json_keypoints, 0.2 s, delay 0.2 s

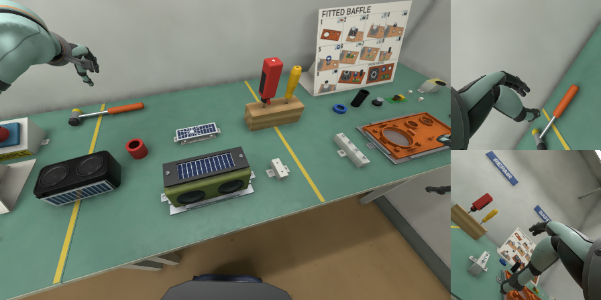R 427 -449 121, 78 25 -57, 55 18 82, 81, tips 13 -21 97, 18 100 98, 3 100 99. L 675 403 184, 21 22 -95, -96 -13 -24, 39, tips 12 -14 104, 18 -65 105, 4 -65 105. Base. Head 2 37. Camera 219 2 435, 61 2 -80, 3 -100 -1
{"right": {"points": [333.3, -479.6, 190.2, 399.2, -458.0, 80.1, 454.2, -440.1, 162.4], "thumb": [13.4, -21.0, 97.0], "index": [17.6, 100.0, 97.9], "middle": [3.2, 100.3, 99.3]}, "left": {"points": [649.3, 376.6, 298.7, 646.6, 399.2, 177.2, 703.2, 406.6, 191.6], "thumb": [12.2, -13.6, 104.4], "index": [17.9, -64.9, 105.1], "middle": [3.6, -65.2, 105.4]}, "base": [0.0, 0.0, 0.000], "head": [0.027, 0.644]}

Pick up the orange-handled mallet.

{"right": {"points": [333.0, -479.7, 190.1, 399.1, -458.1, 80.1, 453.9, -440.2, 162.5], "thumb": [12.7, -21.9, 97.3], "middle": [3.2, 100.2, 99.3]}, "left": {"points": [723.9, 407.1, 222.6, 689.8, 436.1, 107.4, 746.5, 453.0, 110.1], "thumb": [12.3, -13.4, 104.4], "index": [17.9, -64.2, 105.1], "middle": [3.7, -64.4, 105.4]}}
